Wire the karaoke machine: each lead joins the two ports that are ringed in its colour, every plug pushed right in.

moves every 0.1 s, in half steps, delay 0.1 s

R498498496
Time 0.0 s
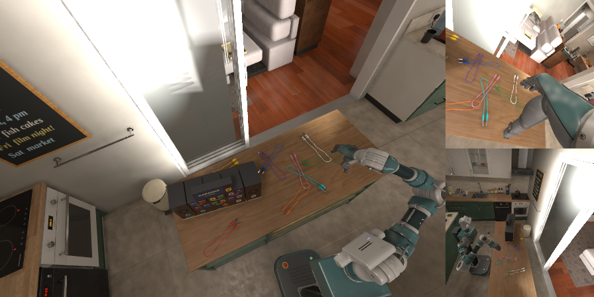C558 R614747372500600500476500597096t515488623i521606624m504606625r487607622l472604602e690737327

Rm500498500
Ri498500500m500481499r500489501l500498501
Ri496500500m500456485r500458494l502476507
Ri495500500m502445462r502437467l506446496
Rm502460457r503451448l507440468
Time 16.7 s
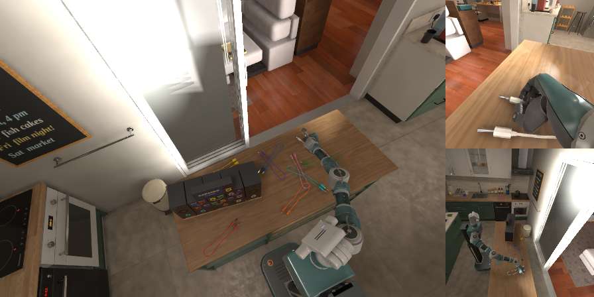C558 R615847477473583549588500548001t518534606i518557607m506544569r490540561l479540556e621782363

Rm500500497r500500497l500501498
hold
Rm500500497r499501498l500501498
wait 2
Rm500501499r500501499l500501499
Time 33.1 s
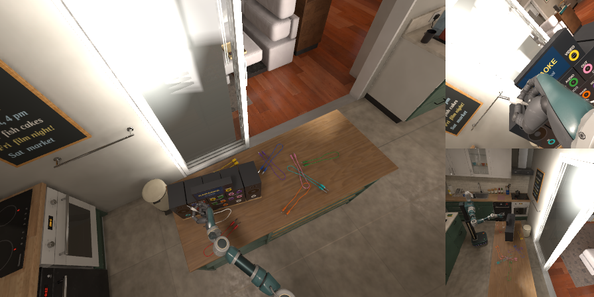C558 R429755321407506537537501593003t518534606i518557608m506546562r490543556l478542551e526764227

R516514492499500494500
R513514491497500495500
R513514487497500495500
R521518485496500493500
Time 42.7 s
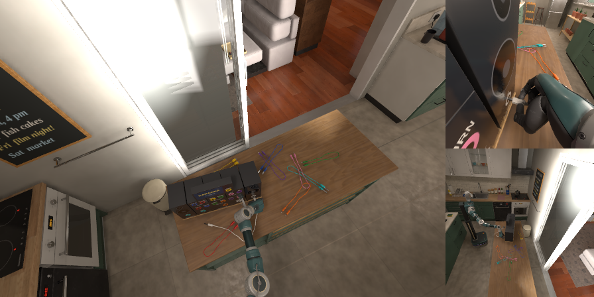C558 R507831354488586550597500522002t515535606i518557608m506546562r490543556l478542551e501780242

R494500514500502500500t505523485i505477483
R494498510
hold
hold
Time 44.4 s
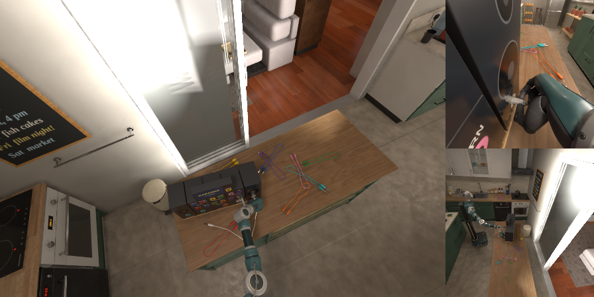C558 R506831357488582555598501520002t515535606i518557608m506546562r490543556l478542551e499780243

R496500496i500501500
R496498496t500498500i500502500
R496494496t500497500i500502500
R500486491t500496501i500502500
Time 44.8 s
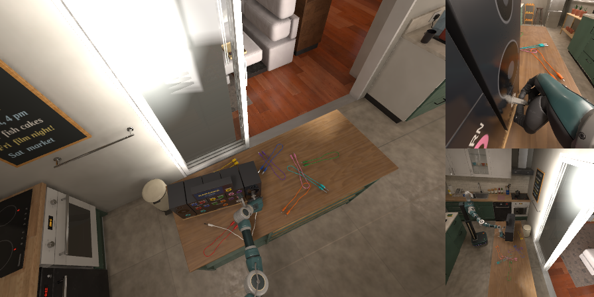C558 R506831357488582555598501521004t515534606i518560609m506546562r490543556l478542551e500780242

R504474478t501492501i499509499m500499505r500500503l500500502
R511464463t501495501m500498507r500498506l501498505
R515458450t501497500i499505499m500498507r500496505l501497504
R516460443t501500500m500500506r500498505l500498504
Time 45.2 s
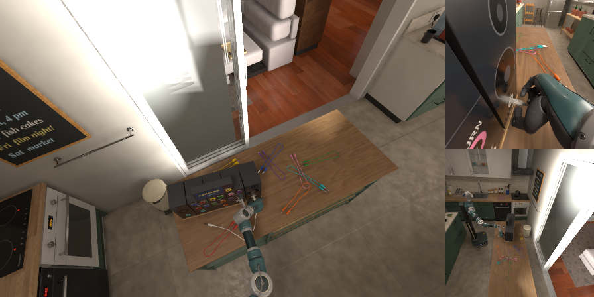C558 R506827354488582555598501521015t516526607i517568608m506544567r490543559l478541553e506777240

R512468452i500499500m500500505r500501503l500500503
R507478465t501500500r500501503
R502490481l500500502
hold
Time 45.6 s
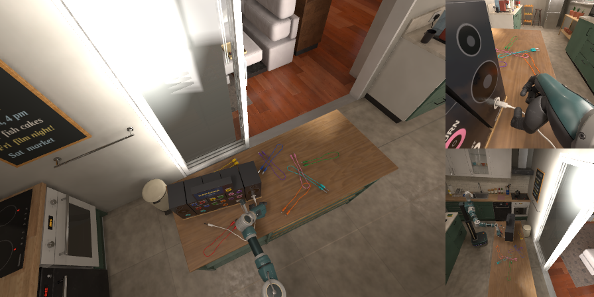C558 R509821344488582555598501521015t517526607i517568608m506544573r490541564l478540558e518771234

Rr500499501
Rl501500501
R498494496
R491488496500498500500
R481480494500494500500
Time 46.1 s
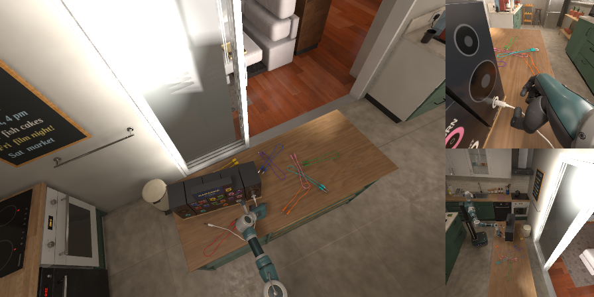C558 R509821343487583555598501521014t517526607i517568608m506543574r490540566l479539560e519770233

R465468488502486499500
R453454483502480499500
R442444478500474500500
R434444475500470500500
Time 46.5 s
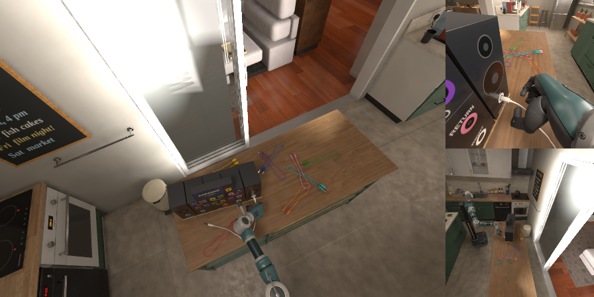C558 R503815342483582554596500529014t517526607i517568608m506543574r490540566l479539560e521767232

R433454473500468500500
R435466472500468500500
R435482472500466500500
R434496471500466500500
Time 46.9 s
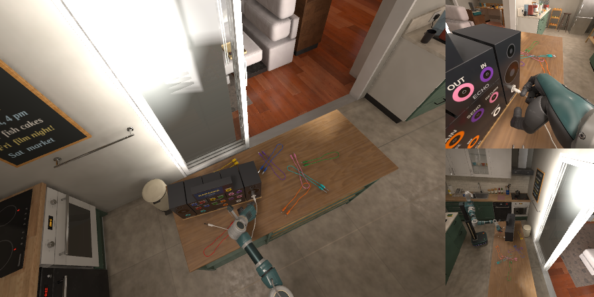C558 R489805337472582549587500549014t517526607i517568608m506543574r490540566l479539560e524763229

R434508471500466500500
R435512472500466500500
R435518472500466500500
R435522472500466500500
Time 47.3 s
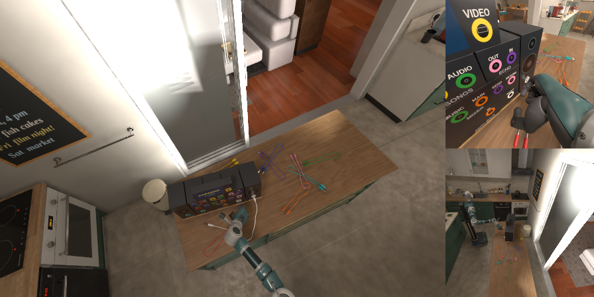C558 R475806331462583541573500568014t517526607i517568608m506543574r490540566l479539560e526761227

R435528472500466500500
R435536472500466500500
R435550472500466500500
R436564474500468500500
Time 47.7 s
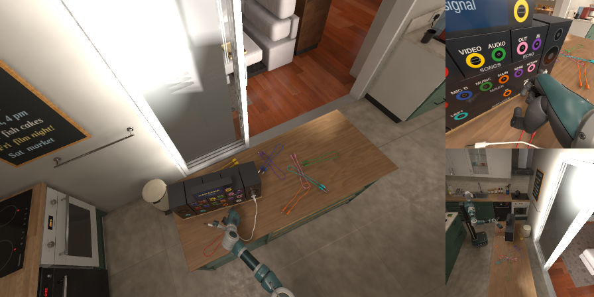C558 R461812326453583531555500584014t517526607i517568608m506543574r490540566l479539560e526762228

R438574475500470500500
R443582475500470500500
R449576479500474500500e477530516
R459568480500480500500e479528513
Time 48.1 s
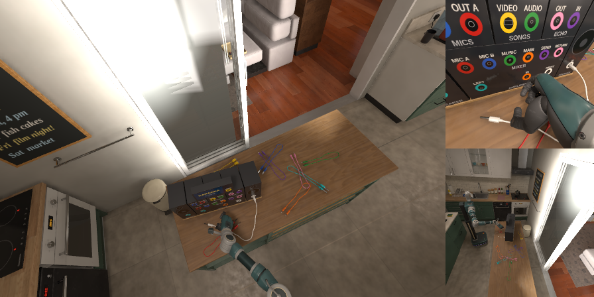C558 R448827320447583520535500594014t517526607i517568608m506543574r490540566l479539560e523768230

R470546486500486500500
R483532488500490500500
R493514495
hold
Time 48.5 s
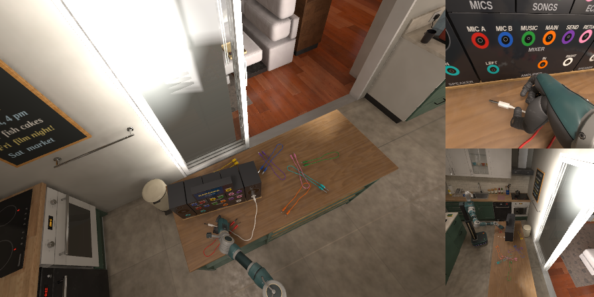C558 R442838318446583513523500597014t517526607i517568608m506543574r490540566l479539560e519773232

hold
hold
R487502500
R474510502499498498500
R463520503
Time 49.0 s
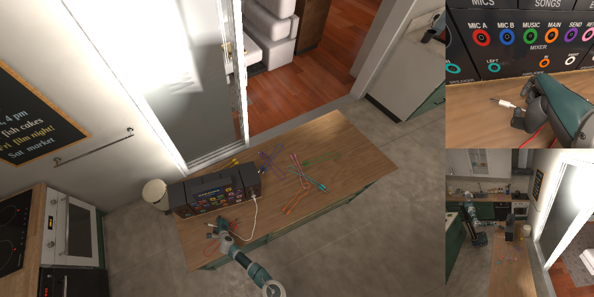C558 R441839318445583513523500597014t517526607i517568608m506543574r490540566l479539560e519774232

R461526502500496500500
R471524501
R486518498
R496508497
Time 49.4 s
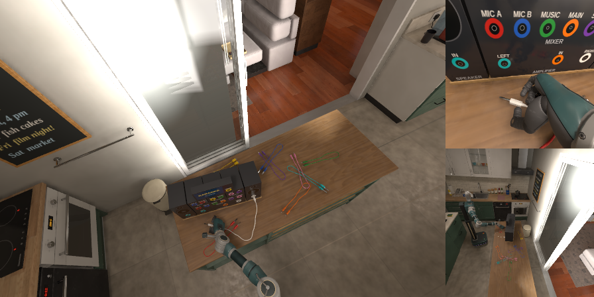C558 R434844319445583511521500598014t517526607i517568608m506543574r490540566l479539560e513779235

hold
hold
hold
R498500496
R498504496
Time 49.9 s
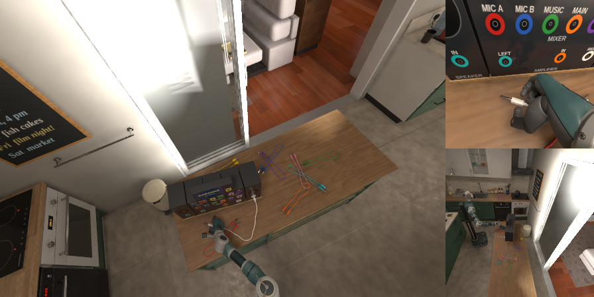C558 R433846319445583511521500598014t517526607i517568608m506543574r490540566l479539560e513780235

R501506497
R501506497
R501506497
R498506496
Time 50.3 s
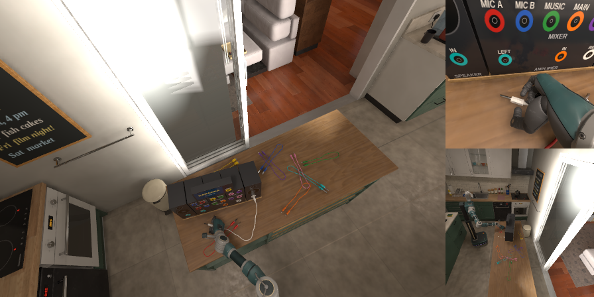C558 R433847319445583511521500598014t517526606i517568608m506543574r490540566l479539560e512781235

R498498496m500500501
Rr499500501l500499500
R501498497
hold
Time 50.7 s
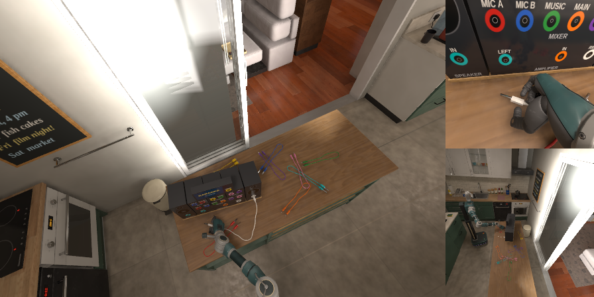C558 R433847319446583511521500598014t517526606i517568608m506543574r490540566l479539560e512781235

hold
Rm499500500
Rt500501500
Rt500505500i500495500
hold
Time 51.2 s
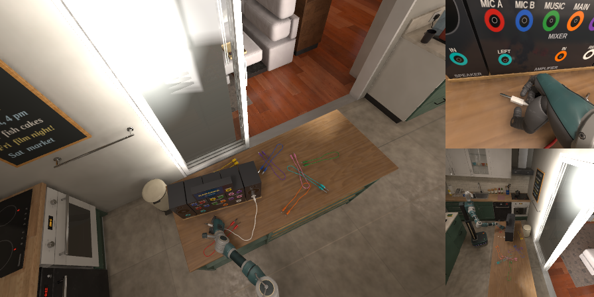C558 R433847319445583511521500598014t517526606i517568608m506543574r490540566l479539560e512781235

Ri500495500m501500500
Ri500495500
Rt500501500i500495500
Rt500502500i500495500
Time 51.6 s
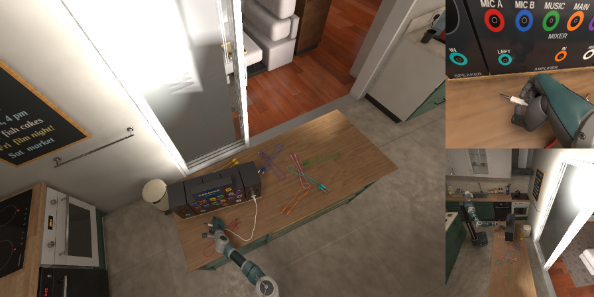C558 R433847319445583511521500598007t517531607i518562608m506543574r490540566l479539560e512781235

Rt500503500i501495500
Rt500503500i500497500
R498500496t501502498i501497498r500500499
R498504496t501506497i501493496m500500497r501500497l500501498
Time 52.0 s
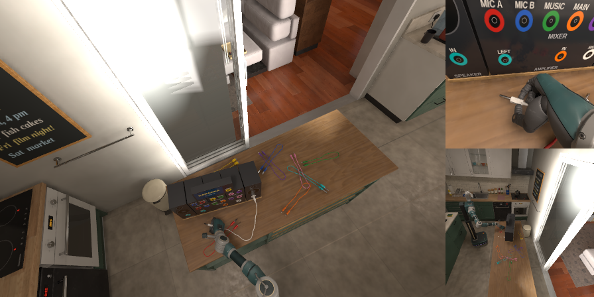C558 R433847319445583511521500598003t517533607i518558609m507543574r490540566l479539560e513781235

R498506496t501510495i502490494l501500497
R501506497m500500497r500500497l501501497
R500508496m500500497r500500497l501501497
Ri502491495m500500497r500500497
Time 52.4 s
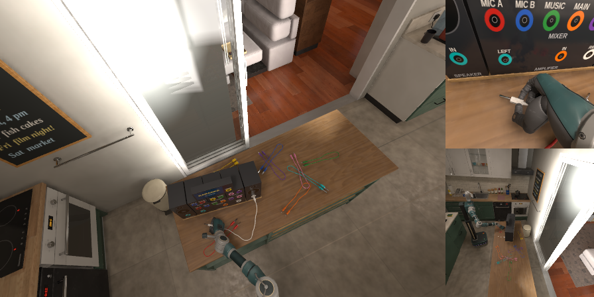C558 R433847319445583512521500598001t518534606i519557608m507543571r490540564l479539557e512781235

Rm500500497r500500497l500500498
Rm500500497r500500497l500500498
R498506496
Rm500500497r500501497l500501498
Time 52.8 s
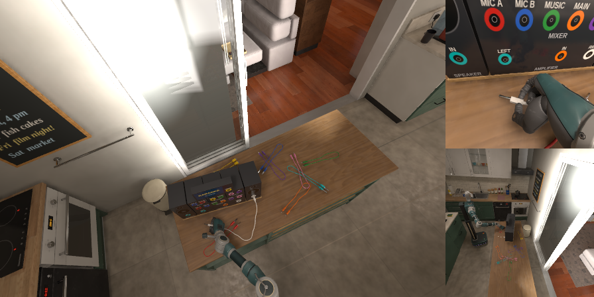C558 R433847319445583512521500598001t518534606i519557608m507543566r490540559l479540554e512781235

hold
hold
Rm500501498r500501499l500501499
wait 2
R498496496t501510495i502489494m500501500r499501499
R498492496t501513493i502486492
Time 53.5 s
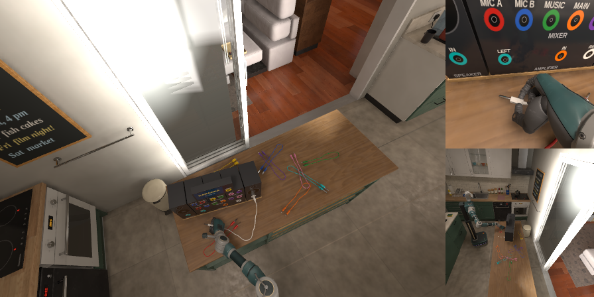C558 R433847319445583512521500598002t518534606i519557608m507544563r490542557l478542552e512781235

R501480497500502500500t501514493
R504464496500506500500t501511495i499489494r500501499l500500499
R515452495499514503500t501507497i500492496m500500499
R527452495497522504500
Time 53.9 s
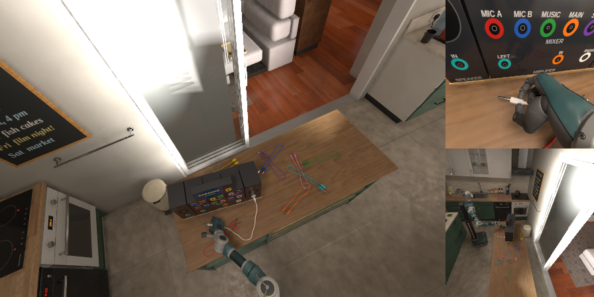C558 R434843319446583513524501597002t517534606i521557608m507545563r490543556l478542551e513780235

R541460497496530504500
R550468502494536505500
R559482506492538506500
R564490512492540506500
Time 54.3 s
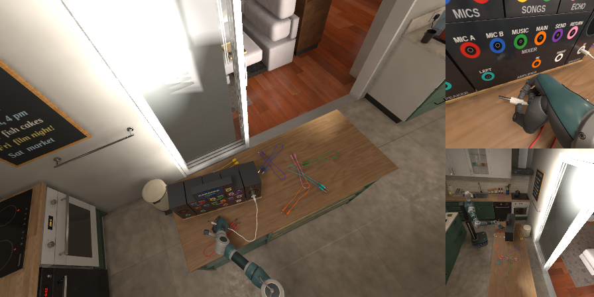C558 R443835320447582522545505589002t517534606i519557608m507545562r490543556l478542551e517775233

R567498513493540504500
R567496513493540504500
R567496513494540505500
R567496513494540505500
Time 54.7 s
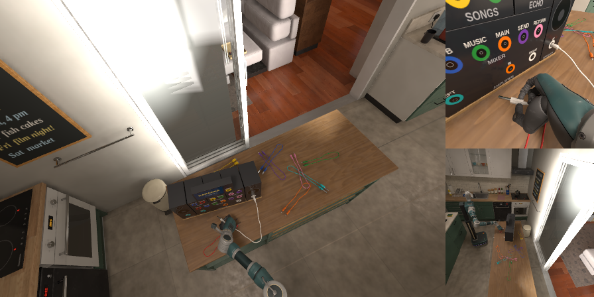C558 R457835323451581532567512573002t517534606i519557608m507545562r490543556l478542551e520773232

R567498513494540505500
R567496513494540505500
R565494514494540505500
R565494514492540506500
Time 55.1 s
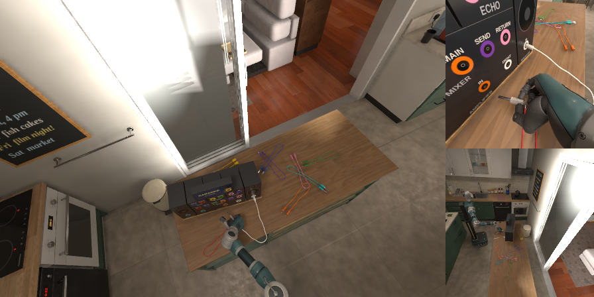C558 R471834327458581541585518550002t517534606i519557608m507545562r490543556l478542551e520772231

R561496514494538505500
R555498517493534504500
R538498526495526503500
R519498533496516502500
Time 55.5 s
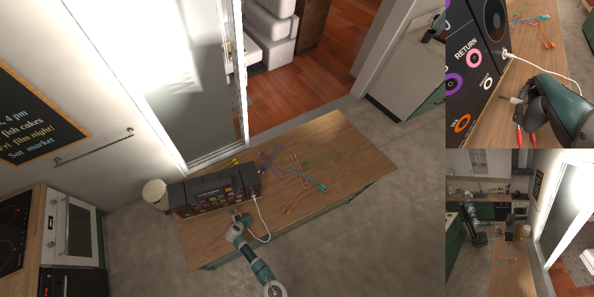C558 R484834331467582546594523526002t517534606i519557608m507545562r490543556l478542551e519772232

R504498530500508500500
R497498521
hold
R498496501t500507497
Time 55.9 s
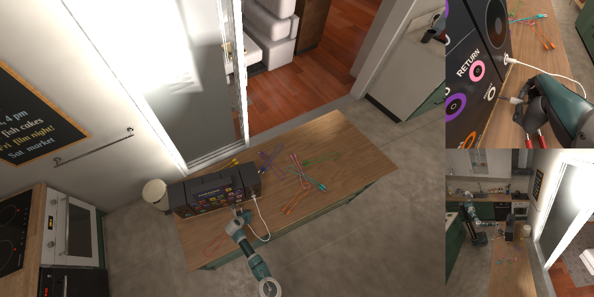C558 R485834338469582547595524521002t517534606i519557608m507545562r490543556l478542551e514776235

hold
hold
hold
R498498501500502500500
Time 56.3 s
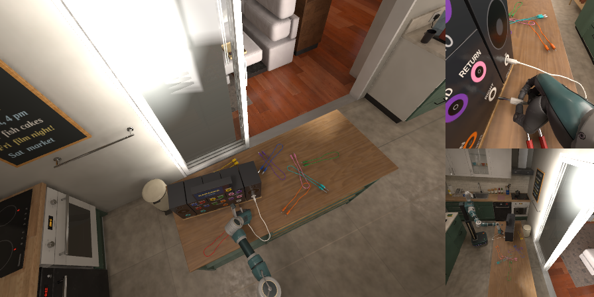C558 R485834338469582548595524521002t516534606i519557608m507545562r490543556l478542551e513776236

R497498504500506500500
R496498506500508500500
R497498508500508500500
R497498508
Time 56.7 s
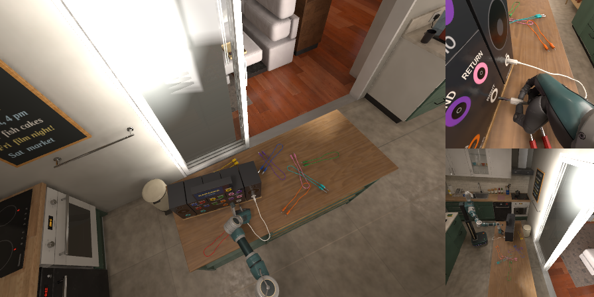C558 R484834339471582549596524517002t516534606i519557608m507545562r490543556l478542551e511777237

R496498506
R498498505500502500500
R496498504
R496498506
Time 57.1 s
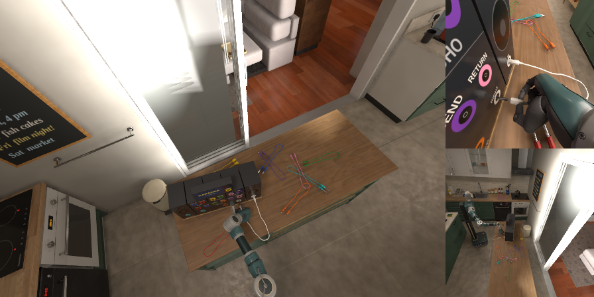C558 R484834341471582549596524515002t516534606i519557608m507545562r490543556l478542551e508779238

R498498505
R498498505
R496498506
R496496506
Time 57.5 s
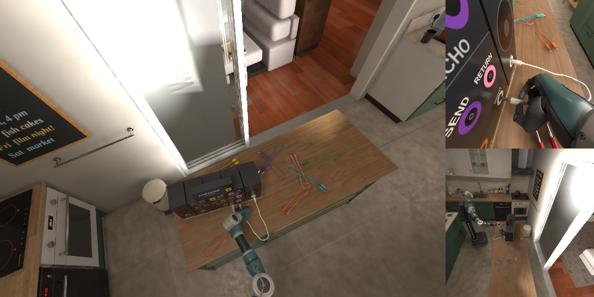C558 R483834343472582549596524515002t516534606i519557608m507545562r490543556l478542551e506779239

R496496504
R497498504
R496498506t501508496i501491495
R496498506t501509495i501489494
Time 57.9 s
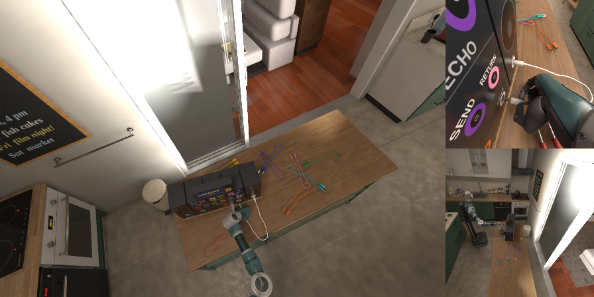C558 R483834345472583549596524515002t515534606i519557608m507545562r490543556l478542551e504780240

R498498496t502511494i502488493
Ri503487492
hold
hold
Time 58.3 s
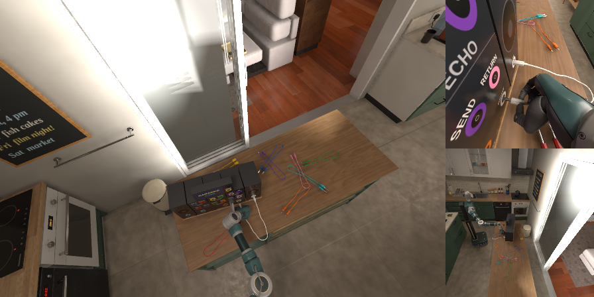C558 R483834345472582549596524515002t515534606i518557608m507545562r490543556l478542551e504780240

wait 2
Rt503513493i503485491m500500501
R496498497t503518490i504482488
R497496499
R496496502
hold
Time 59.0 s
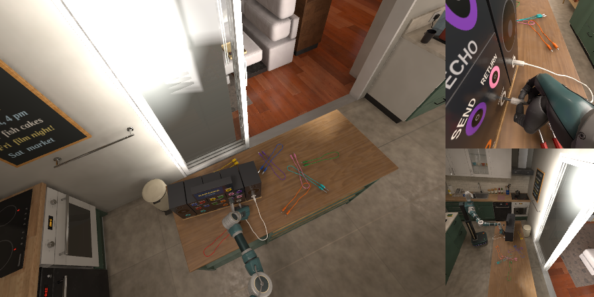C558 R483834345472582549596524515001t515534606i519557608m507545563r490543556l478542551e504780240

R498496501
hold
R498498501
R498500501
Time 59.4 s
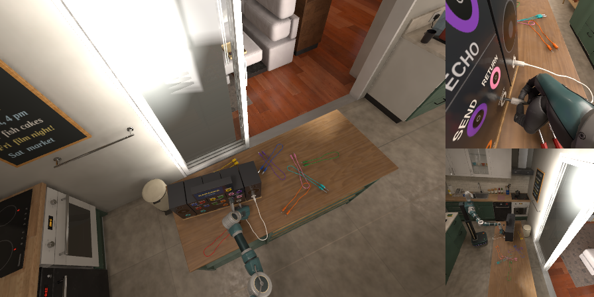C558 R483834345472583549596524515001t514534606i518557608m507545563r490543556l478542551e504780240

R496500502
R496500502
R496500500
R495498498
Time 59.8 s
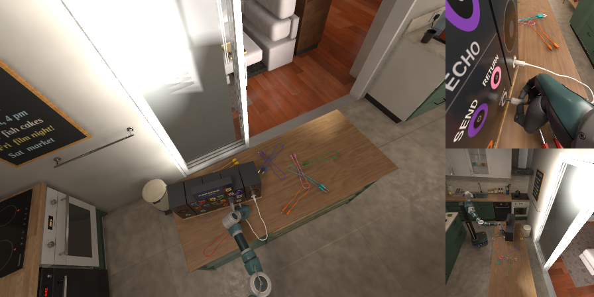C558 R483834345472582549596524515001t514535606i519557608m507545563r490543556l478542551e503780241

R494498501
R496496500
hold
R498498501
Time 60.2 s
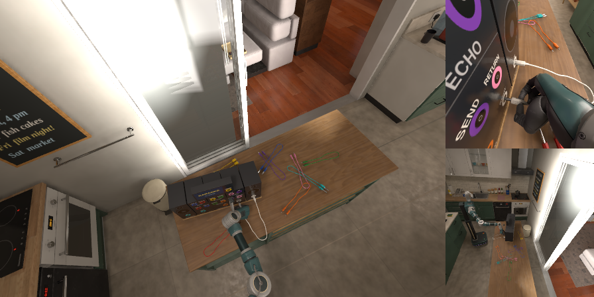C558 R483834345472582549596524515001t515535606i518557608m507545563r490543556l478542551e503780241

hold
hold
hold
Rt505522486i505478484
R498496501t505523485i505477483
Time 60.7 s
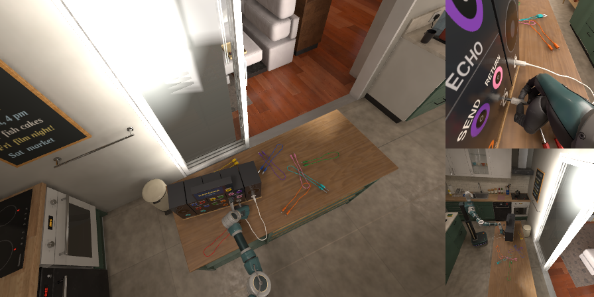C558 R483834346472582549596524515001t515535606i518557608m507545563r490543556l478542551e503780241

R497496504
R496496506i505477482
R495496507500500500500
R494498510500502500500
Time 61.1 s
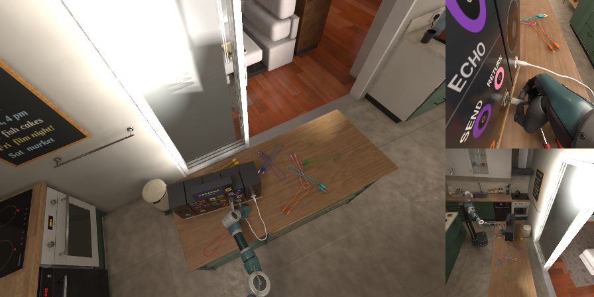C558 R483834346472583549596524515001t515535606i519557608m507545563r490543556l478542551e502780241

R492498511
R493498513500502500500
R492498515
R491498518501502502500t507523485i505477483
